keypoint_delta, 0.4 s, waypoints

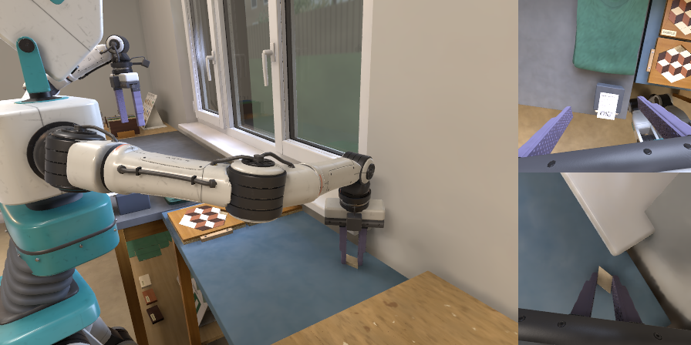R 201 490 718, 4 98 17, 97 0 -23, 28. L -473 189 1204, 0 100 0, 69 0 -72, 128. Base. Camera 505, -2 33 94, 100 6 0

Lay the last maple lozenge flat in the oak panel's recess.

R484499491511500498491500503 L500500500 B500500500
